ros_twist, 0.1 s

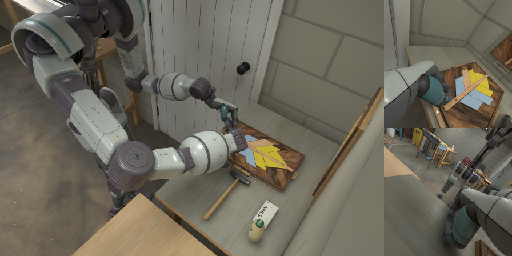R 519 -47 862, -10 0 -100, -100 -2 10, 7, tips 24 39 133, 26 78 135, 9 55 93. L 588 198 901, 54 -60 -59, -59 -77 24, 0, tips 21 -50 153, 25 -67 155, 8 -54 91. Base. Camera 787 -750 1897, -27 63 -73, 90 43 3

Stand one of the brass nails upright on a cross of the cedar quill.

right_twist: {linear: {x: 0.000, y: 0.000, z: 0.000}, angular: {x: 0.00, y: 0.00, z: 0.00}}
right_gripper: {position: 0.007}
right_thumb: {thumb_x: 0.000, thumb_y: 0.000, thumb_z: 0.000}
right_index: {index_x: 0.000, index_y: 0.000, index_z: 0.000}
right_middle: {middle_x: 0.000, middle_y: 0.000, middle_z: 0.000}
left_twist: {linear: {x: 0.000, y: 0.000, z: 0.000}, angular: {x: 0.00, y: 0.00, z: 0.00}}
left_gripper: {position: 0.000}
left_thumb: {thumb_x: 0.000, thumb_y: 0.000, thumb_z: 0.000}
left_index: {index_x: 0.000, index_y: 0.000, index_z: 0.000}
left_middle: {middle_x: 0.000, middle_y: 0.000, middle_z: 0.000}
cmd_vel: {linear: {x: 0.000, y: 0.000}, angular: {z: 0.00}}
